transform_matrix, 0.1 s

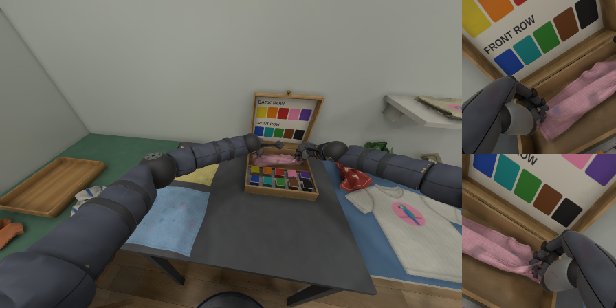R 700 -270 851, 17 16 -97, 99 -1 17, 0, tips 15 46 121, 24 56 125, 3 56 124, -10 43 56, -22 42 51. L 705 -83 858, 15 -18 -97, -98 11 -17, 0, tips 16 -49 121, 25 -56 126, 6 -55 124, -10 -44 56, -22 -42 51. Base. Head 5 42. Camera 134 7 1371, 74 7 -67, 9 -100 0
right matrix: -0.019 0.986 0.165 0.700 0.988 -0.007 0.156 -0.270 0.155 0.166 -0.974 0.851; gripper: 0.000; thumb: 0.015 0.046 0.121; index: 0.024 0.056 0.125; middle: 0.003 0.056 0.124; ring: -0.010 0.043 0.056; little: -0.022 0.042 0.051
left matrix: -0.133 -0.980 0.146 0.705 -0.979 0.107 -0.175 -0.083 0.156 -0.166 -0.974 0.858; gripper: 0.000; thumb: 0.016 -0.049 0.121; index: 0.025 -0.056 0.126; middle: 0.006 -0.055 0.124; ring: -0.010 -0.044 0.056; little: -0.022 -0.042 0.051
base: 0.000 0.000 0.000
head: 0.088 0.731

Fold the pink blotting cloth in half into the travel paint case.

right matrix: -0.011 0.993 0.114 0.691 0.988 -0.007 0.152 -0.270 0.152 0.114 -0.982 0.846; thumb: 0.020 0.071 0.108; index: 0.020 0.040 0.118; middle: 0.005 0.043 0.117
left matrix: -0.126 -0.987 0.102 0.694 -0.980 0.107 -0.170 -0.083 0.157 -0.122 -0.980 0.850; thumb: 0.016 -0.056 0.118; index: 0.022 -0.048 0.123; middle: 0.006 -0.051 0.122; ring: -0.011 -0.044 0.056
head: 0.090 0.732
